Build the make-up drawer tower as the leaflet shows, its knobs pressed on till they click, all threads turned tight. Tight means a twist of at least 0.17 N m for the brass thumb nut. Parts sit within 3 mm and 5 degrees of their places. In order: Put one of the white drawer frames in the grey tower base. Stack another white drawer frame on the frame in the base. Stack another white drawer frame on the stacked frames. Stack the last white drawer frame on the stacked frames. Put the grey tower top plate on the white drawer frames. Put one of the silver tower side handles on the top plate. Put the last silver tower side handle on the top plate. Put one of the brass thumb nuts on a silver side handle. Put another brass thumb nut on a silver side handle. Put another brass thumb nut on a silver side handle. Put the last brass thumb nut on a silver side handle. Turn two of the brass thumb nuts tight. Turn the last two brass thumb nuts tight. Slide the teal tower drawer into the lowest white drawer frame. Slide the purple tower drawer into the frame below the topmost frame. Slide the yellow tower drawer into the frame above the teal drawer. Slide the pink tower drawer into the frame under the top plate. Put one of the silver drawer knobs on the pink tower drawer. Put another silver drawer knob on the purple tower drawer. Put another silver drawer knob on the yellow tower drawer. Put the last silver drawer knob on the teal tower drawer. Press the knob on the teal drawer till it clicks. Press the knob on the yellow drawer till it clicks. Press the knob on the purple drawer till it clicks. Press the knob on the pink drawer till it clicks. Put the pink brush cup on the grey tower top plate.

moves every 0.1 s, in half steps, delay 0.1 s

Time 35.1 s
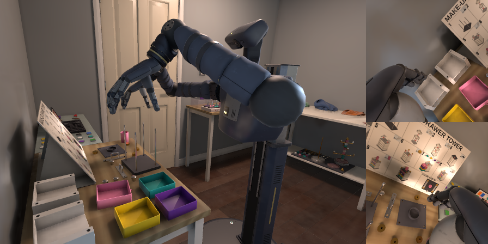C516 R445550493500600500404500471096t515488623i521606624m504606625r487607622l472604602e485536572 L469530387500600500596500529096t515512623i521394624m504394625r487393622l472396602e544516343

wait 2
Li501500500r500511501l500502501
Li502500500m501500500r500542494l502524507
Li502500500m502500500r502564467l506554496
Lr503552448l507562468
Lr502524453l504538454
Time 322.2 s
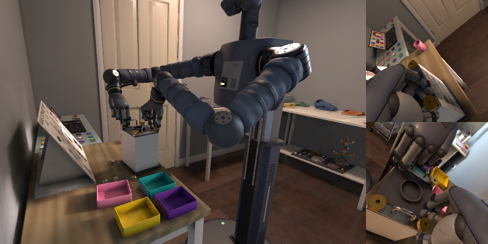C516 R438563462500600500562500422024t514528624i524566625m506566624r490540560l478540555e462513547 L473563453501600499562499422025t515473624i524433625m506433625r491460561l479461556e528539370

R501500498500390500500t501508499i499498500m500499500r500501503l501500502 L500500500502390501500t500492498i499503499m500502499r500499501l500500501
R501498498502428501500t500512497i499497499m500497499r500500497l500500497 L500498500502426501500t500501500i500501500m500500501r500500501l501500501
R500500500502472501500t500512497r500500497l501500497 L500498503499470502500t501496499m500502500l501500500
R502500501t500512496i500496499m500496499r500500497 Lt502492498i500503499m500503499r500500498l501499498
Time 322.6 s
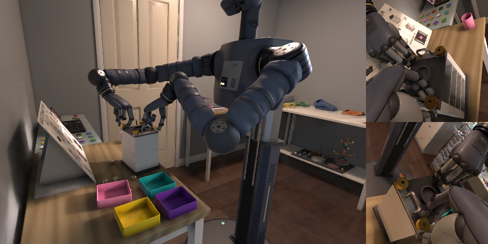C516 R438563462501600499596499473019t517530624i523564625m506564624r490540563l479539557e457514529 L473563453500600501596501474022t514471624i524435625m506434625r490460565l479461559e528545377

Rr500500497l501501498 L502500501t502490497m500504498l501500497
Rt500511497l500500498 Lt502489497i499503499r500500497l501500497
Rr500500497l500500498 Lr500500497l500500498
R503498500502504501500r500501497l500500498 L500498500500506500500t502490498i499503500l500500498
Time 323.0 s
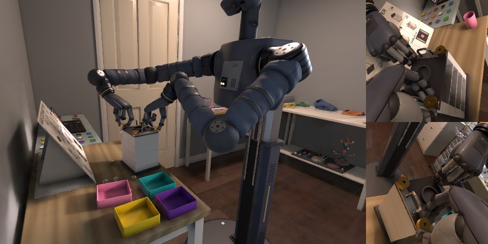C516 R438563462501600499596499474018t516530624i524563624m506563624r490540560l479540554e457514528 L474563453500600500597500474018t514470624i523436624m506437624r490460563l479461556e528546378

R501500498502540501500l500501498 L500500500498542499500r500500497l500500498
R501500498502584501500e519500582 L500500500498584499500r500500497l500499498
R502500501500608503500r499501498l500501499 L500500500498606499500l500499498
R502500501499612502500l500501499 L499500502501610498500t501491498i500504499r500499498l500499498e493466474
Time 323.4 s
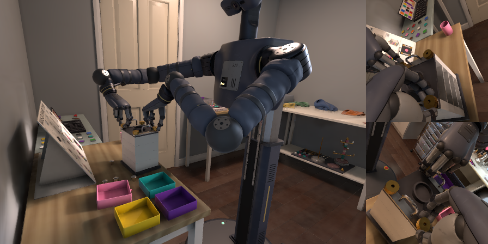C516 R437563462500600500579500439018t516530624i524563624m506563624r490541558l479540552e459514535 L474563453500600499579499439018t515469624i523435625m506437624r490460559l479460554e528543373

R500498500500608500500 L499500502503608500500r500499498l500499498
R500498500500606500500t502511497r500502499l500501499 L499500502503606500500t500491498
R500500500499598502500 L500500500501598498500
R500500500497590500500 L502500501500590500500t500490497r499499499l500499499
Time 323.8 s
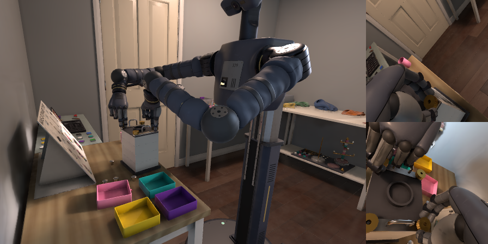C516 R438563462500600501513501401018t515530624i524563625m506564624r490542556l478542551e465513554 L473563453500600500514500401018t515469624i524436625m506437624r490459557l478459552e525535371

R500498500497578500500t501508498i499498499m500498499e515484530 L502500501502578501500t500493498i500503499
R501498498498550499500t500502500i500499500m500499500r500499500 L502500501500552500500t500498500i500501500m500501500r500499500l500501500
R501498498500516500500t500499500i500501500m500501500 L502500501500518500500t501501500i500499500m500499500r501501501l500501501
R500500500500474500500t500498500i500502500m500502500 L503500500500472500500t501502500i500497500m500497500
